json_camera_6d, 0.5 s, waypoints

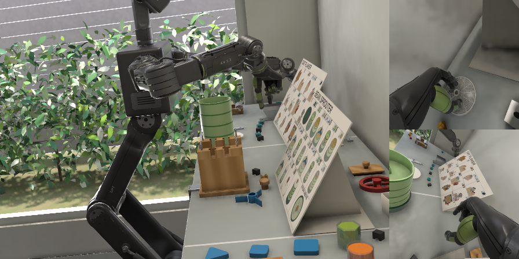R 232 -88 1653, 12 96 26, 55 -29 78, 29, tips 15 16 124, 15 78 125, 6 43 74, -10 40 66, -21 39 60. L 520 -92 2277, 12 96 25, -83 -5 56, 34, tips 15 -23 124, 24 -71 125, 7 -71 126, -10 -40 66, -21 -39 60. Base. Camera 583, -13 -96 -26
{"right": {"position": [0.232, -0.088, 1.653], "rotation": [-0.825, -0.049, 0.564, 0.552, -0.286, 0.783], "gripper": 0.029, "thumb": [0.015, 0.016, 0.124], "index": [0.015, 0.078, 0.125], "middle": [0.006, 0.043, 0.074], "ring": [-0.010, 0.040, 0.066], "little": [-0.021, 0.039, 0.060]}, "left": {"position": [0.520, -0.092, 2.277], "rotation": [-0.546, 0.276, -0.791, -0.829, -0.047, 0.557], "gripper": 0.034, "thumb": [0.015, -0.023, 0.124], "index": [0.024, -0.071, 0.125], "middle": [0.007, -0.071, 0.126], "ring": [-0.010, -0.040, 0.066], "little": [-0.021, -0.039, 0.060]}, "base": [0.000, 0.000, 0.000]}

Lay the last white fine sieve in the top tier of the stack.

{"right": {"position": [0.232, -0.088, 1.653], "rotation": [-0.825, -0.050, 0.564, 0.553, -0.285, 0.783], "gripper": 0.030, "thumb": [0.015, 0.016, 0.124], "index": [0.015, 0.078, 0.125], "middle": [0.006, 0.043, 0.074], "ring": [-0.010, 0.040, 0.065], "little": [-0.021, 0.039, 0.059]}, "left": {"position": [0.521, -0.088, 2.279], "rotation": [-0.546, 0.277, -0.791, -0.830, -0.047, 0.556], "gripper": 0.027, "thumb": [0.015, -0.027, 0.124], "index": [0.024, -0.066, 0.125], "middle": [0.007, -0.066, 0.125], "ring": [-0.010, -0.040, 0.066], "little": [-0.021, -0.039, 0.059]}, "base": [0.000, 0.000, 0.000]}
